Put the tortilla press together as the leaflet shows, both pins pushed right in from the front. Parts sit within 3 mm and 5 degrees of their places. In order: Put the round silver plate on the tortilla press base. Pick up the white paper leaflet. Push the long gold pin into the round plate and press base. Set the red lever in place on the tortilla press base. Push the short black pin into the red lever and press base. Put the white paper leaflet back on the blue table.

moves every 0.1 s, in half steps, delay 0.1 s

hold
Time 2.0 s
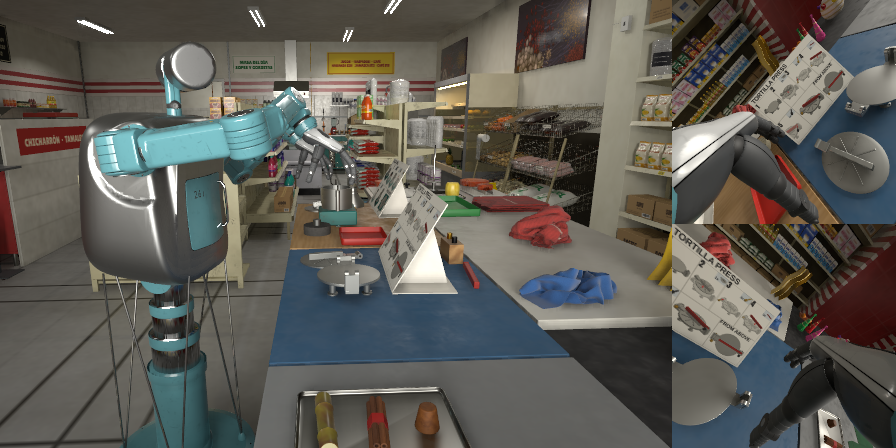C513 R493541557500600500598500481096t515488623i521606624m504606625e451509492 L476553667500600500402500519096t515512623i524395624m506394625e402549696

hold
Li501500500
Li502500500m501500500
Lm502500500
hold
Li501500500
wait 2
R499500497 Li500502501
R495500488e495488485 L502506497500506500500t500495501i500509501m500506500
R491498472e487474467 L504516493500514500500t500489501i500514501m500512500
R485498447e476464442 L508534486500528500500t500488501i500512500m500512500
R478498424e469476423 L514550480500540500500t500487500i500510500m500512500
R471496404e460496407 L521568473500550500500t500488500i500511500m500512500
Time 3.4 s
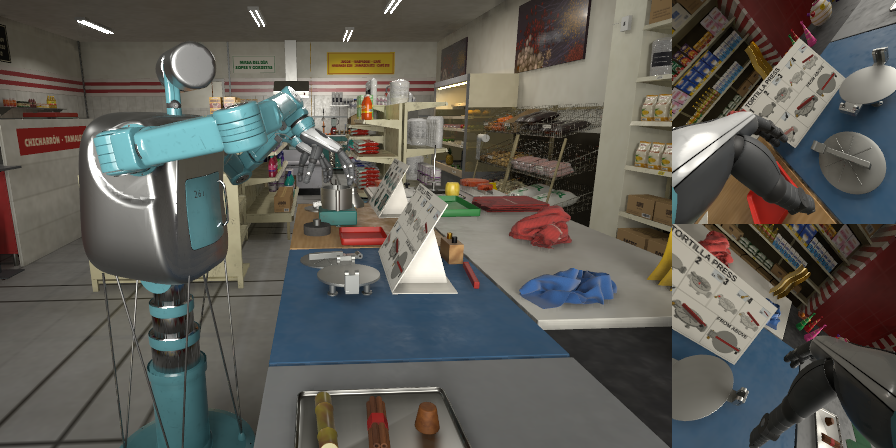C513 R491541551500600500598500481096t515488623i521606624m504606625e448504485 L477556666500600500404500529081t515502624i524408626m506405625e401550696

R466496392e450504400 L525580466500558500500t500488500i500511500m500512500
R463496385 L524590463500560500500t500488500i500511500m500512500
R464496384 L527596462500560500500t500489500i500505500m500512500
R464498384 L528600461498560499500t500492500i500506500m500505500
R466498385 L528602461499560497500t500498500m500504500
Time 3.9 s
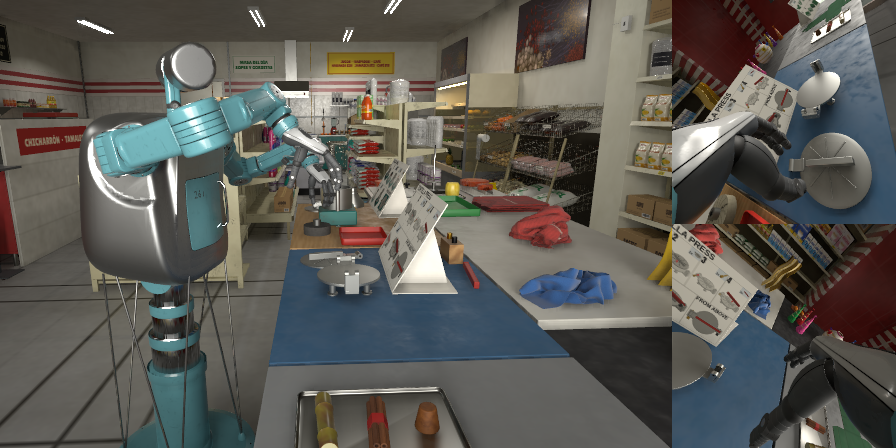C513 R483540523501600500598499481096t515488623i521606624m504606625e434505460 L483578657499600500431499572045t515484624i524424626m506424625e404551695

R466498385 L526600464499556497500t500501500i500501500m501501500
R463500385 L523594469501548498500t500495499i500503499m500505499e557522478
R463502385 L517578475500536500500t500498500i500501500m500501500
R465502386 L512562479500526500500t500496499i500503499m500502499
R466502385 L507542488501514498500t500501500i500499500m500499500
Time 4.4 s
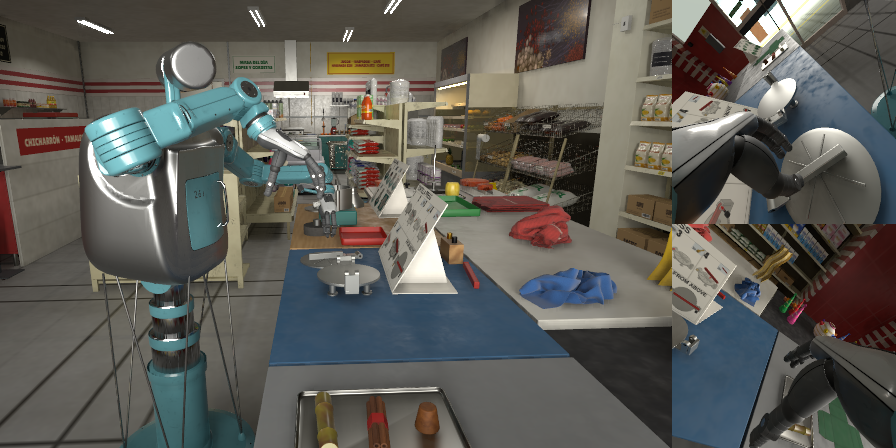C513 R473540493500600500598500481096t515488623i521606624m504606625e407510439 L490602648499600500470500595035t515478624i524428625m506429625e418554692

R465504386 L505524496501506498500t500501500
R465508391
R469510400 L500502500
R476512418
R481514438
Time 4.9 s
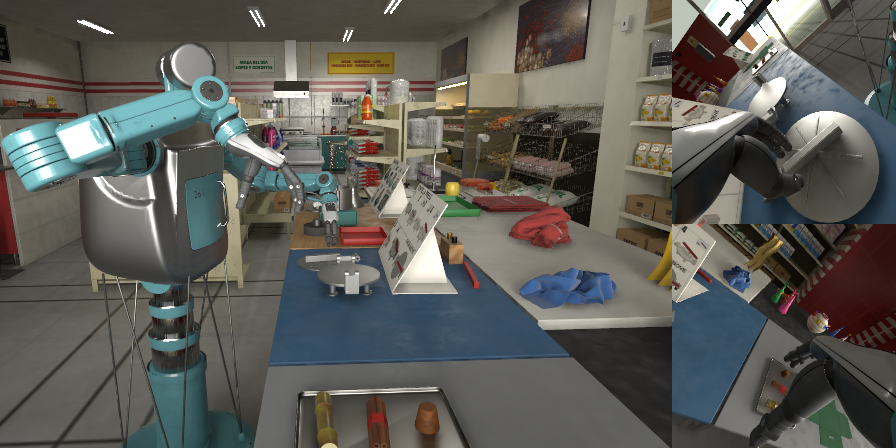C513 R464541464500600500598500481096t515488623i521606624m504606625e380515433 L491608647500600500477500597036t515479624i524428625m506428625e420557689

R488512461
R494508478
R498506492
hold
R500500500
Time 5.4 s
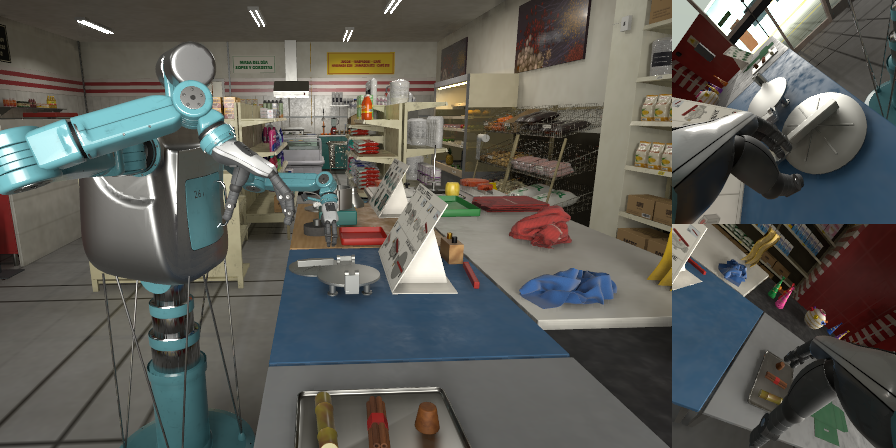C513 R461544454500600500598500481096t515488623i521606624m504606625e372516433 L491608647500600500477500597036t515479624i524428625m506428625e420557689

hold
hold
L496498491
L492496479
L485494463500502500500
L479492448500504500500
